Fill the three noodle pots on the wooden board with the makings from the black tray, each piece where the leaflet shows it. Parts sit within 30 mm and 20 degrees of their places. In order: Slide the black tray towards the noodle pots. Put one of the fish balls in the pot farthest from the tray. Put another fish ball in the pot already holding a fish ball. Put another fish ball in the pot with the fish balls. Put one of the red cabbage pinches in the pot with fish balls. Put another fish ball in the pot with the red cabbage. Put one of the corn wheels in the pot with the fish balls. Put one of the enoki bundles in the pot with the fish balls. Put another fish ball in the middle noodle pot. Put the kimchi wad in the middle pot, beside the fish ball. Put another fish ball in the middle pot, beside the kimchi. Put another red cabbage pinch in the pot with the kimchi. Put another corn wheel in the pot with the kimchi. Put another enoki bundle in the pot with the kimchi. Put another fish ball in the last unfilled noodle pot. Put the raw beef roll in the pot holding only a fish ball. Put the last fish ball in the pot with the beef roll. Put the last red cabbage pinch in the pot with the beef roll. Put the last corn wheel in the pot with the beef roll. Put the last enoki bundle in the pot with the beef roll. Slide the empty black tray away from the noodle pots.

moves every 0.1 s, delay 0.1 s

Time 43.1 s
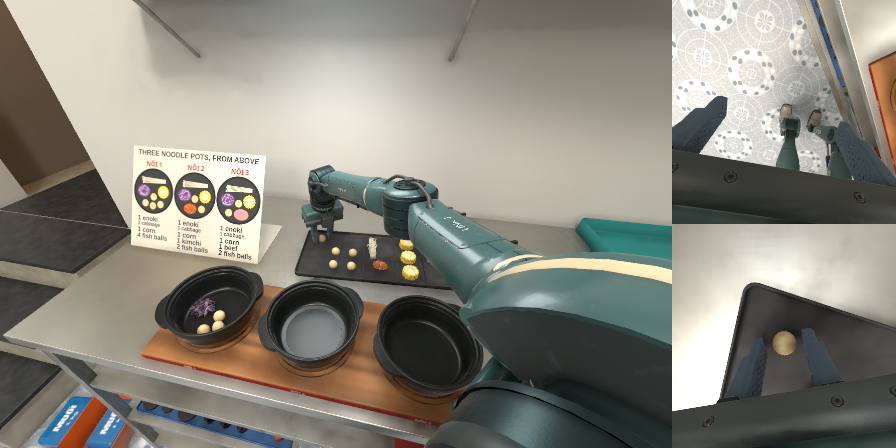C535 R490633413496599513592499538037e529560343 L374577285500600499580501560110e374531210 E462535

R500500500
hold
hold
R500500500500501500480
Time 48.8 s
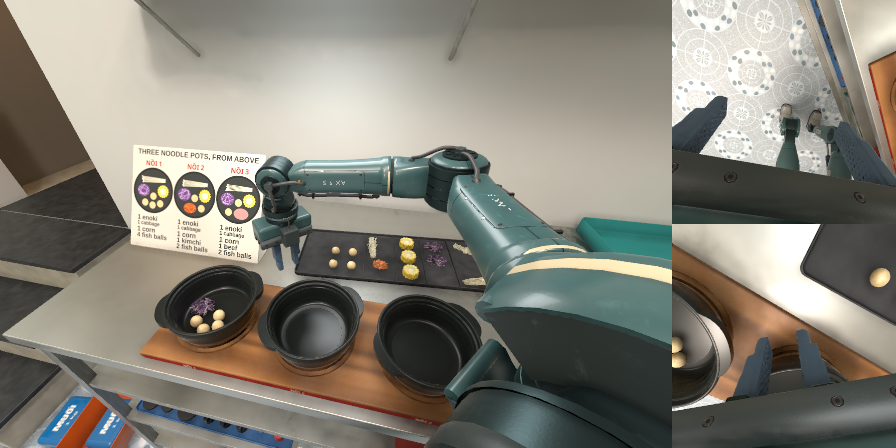C535 R475610363500600501585500553026e546548345 L374577285500600499580501560110e374531210 E462535

R546506527e535496494
R546505526500498500500
R547505526
R547505526500498499500
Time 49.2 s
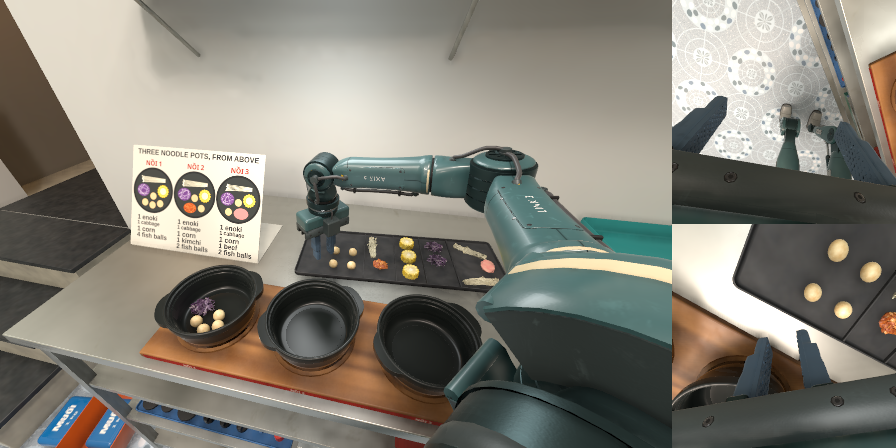C535 R495613374500600501583500555026e561548343 L374577285500600499580501560110e374531210 E462535

R547506527
R546506527500499500500
R547505527500498500500
R547505526
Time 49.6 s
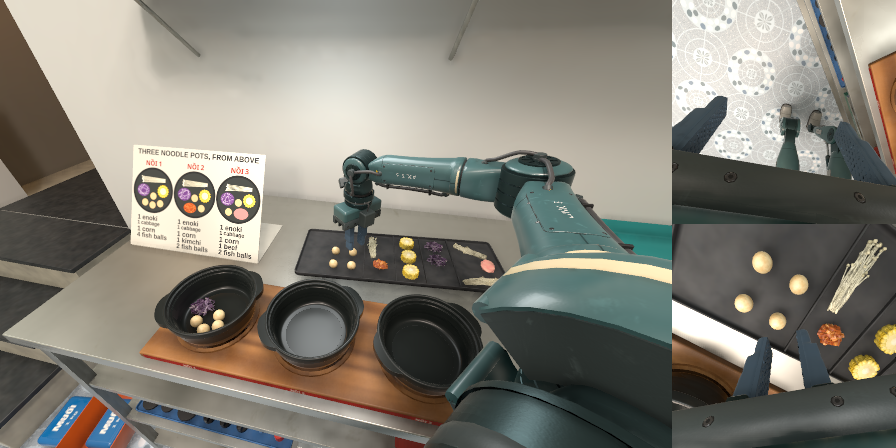C535 R515615386500600500582500557026e572548339 L374577285500600500580501560110e374531210 E462535

R547505526501499500500
R547505527501499500500
R547505527500498500500
R546506526500498499500
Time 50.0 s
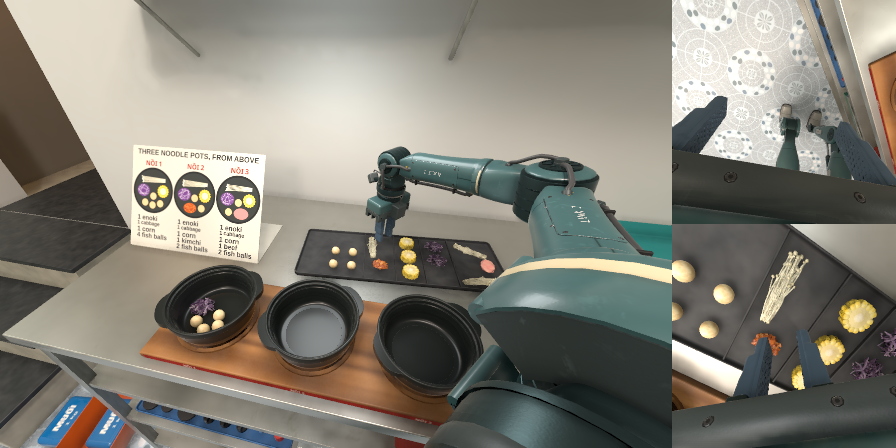C535 R536617397500600500581500559026e578549336 L374577285500600500580501560110e374531210 E462535

R542505523
R534503519
R519502511501499500500
R506501504
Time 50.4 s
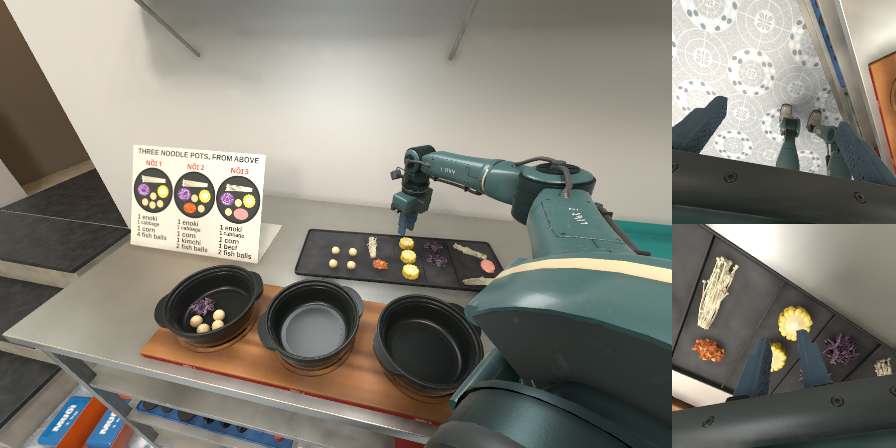C535 R552619405500600500580500560026e578550336 L374577285500600499580501560110e374531210 E462535

R501500501
hold
R500501500500500500520
R501508501
R503515503
